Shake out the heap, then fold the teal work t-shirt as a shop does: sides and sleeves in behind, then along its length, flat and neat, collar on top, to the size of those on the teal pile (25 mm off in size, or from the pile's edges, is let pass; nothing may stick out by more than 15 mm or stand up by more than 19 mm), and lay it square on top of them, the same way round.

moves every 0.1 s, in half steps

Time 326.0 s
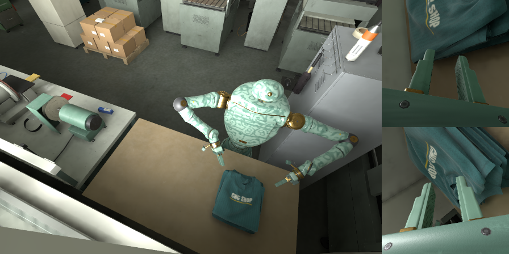C554 R559779373535557425490581557029e488703439 L637779342423556471547582534028e740724392

Re501498498 Le497488497
Re501496498 Le497488497
Re501496498 Le496486495
Re503496497 Le494484495
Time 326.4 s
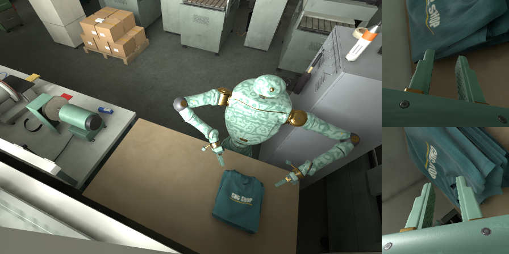C554 R559778373535556425490582557029e488702438 L637778342423556471547582534028e739721391

Re503494497 Le494482495
R499502502e504494499 L502502501e494480494
Re504494499 Le492480494
Re506494498 Le493482496
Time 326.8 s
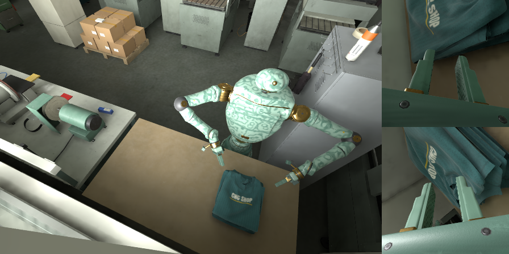C554 R559779373535556425490582557029e489701438 L637779342423556471547582534028e738717390

Re506492500 Le493480496
Re506492500 L502500499e490478495
Re508490500 Le490478495
Re508490500 Le490478495
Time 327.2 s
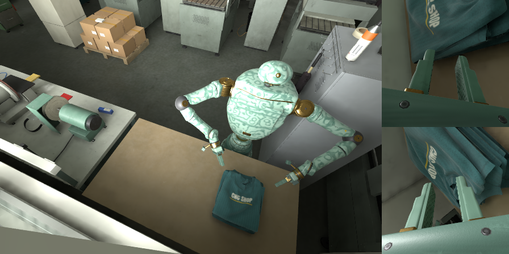C554 R559779373535556425490582557029e491699438 L637779342423556471547582534028e736712389

Re506490500 Le491478497
R499498502e507492502 L502498499e493480496
Re505492503 Le493482496
Re504494501 L502498499e493484496
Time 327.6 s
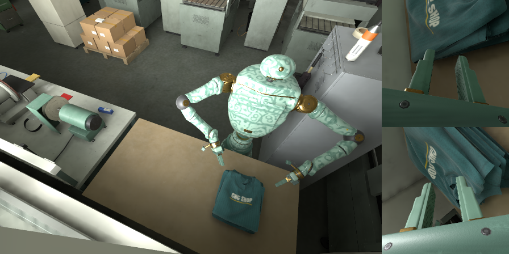C554 R559779374535556425490582557029e493697438 L637779342423556471547582534028e734708387

R500496500e504494501 Le494486495
Re504494501 L502498499e495488497
hold
hold
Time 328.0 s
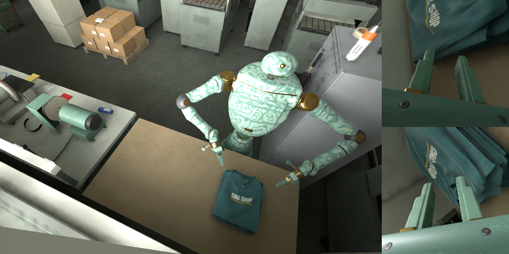C554 R559779374535556425490582557029e494696438 L637779342423556471547582534028e733706387

hold
hold
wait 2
E502508
E506528
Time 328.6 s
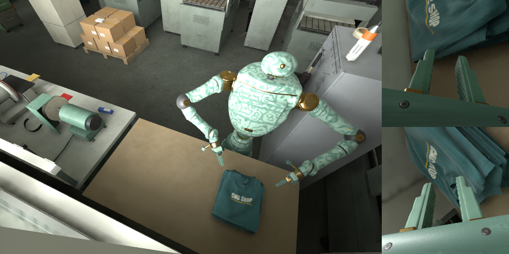C554 R559778374535556425490582557029e493696438 L637778342423556471547582534028e733706387

E511549
E512556
E509542
hold
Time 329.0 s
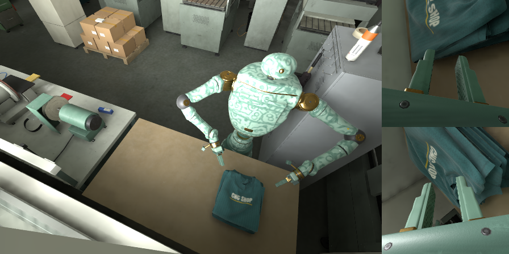C554 R559778374535556425490582557029e493696438 L637778342423556471547582534028e733706387

hold
hold
hold
hold
hold
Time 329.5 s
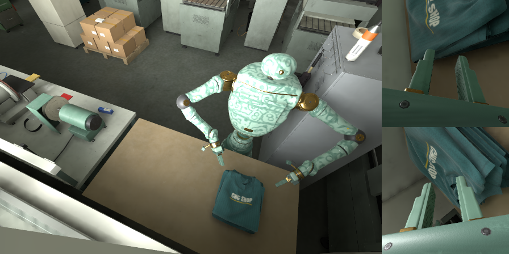C554 R559778374535556425490582557029e493696438 L637778342423556471547582534028e733706387

R500500500501502498500 L500498500500498502500e501508506
R500500500502504493500e495510512 L500498500501498506500e506520515
R500500502505508488500e491520523 L498498499505494511500e508532525
R500498502506512484500e490522525 L495496497506492517500
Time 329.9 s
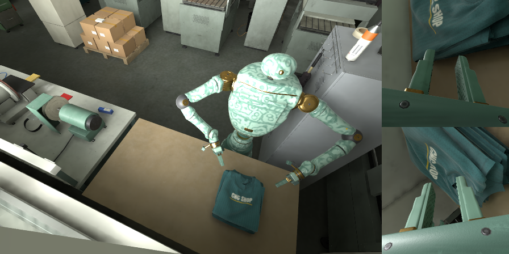C554 R559778373535557425498580560029e492699440 L637778341420552470541583537028e734710390

R500498500510516481500 L496494499507488521500
R500500502511518477500 L497494497508486525500
R500500502510518475500 L495492495508486525500
R500500502511518477500 L495494497508484525500
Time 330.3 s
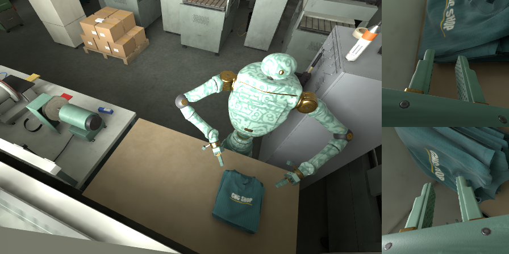C554 R559778374535556425520573565029e491702444 L636776341415539465521586547028e734722400

R500498500511518477500 L496494499508484525500
R500500500511518477500 L498496499508484525503e484562558
R500500500510518475500 L500496498512482522500
R502500501510518475500 L500498498515480517500e489528532
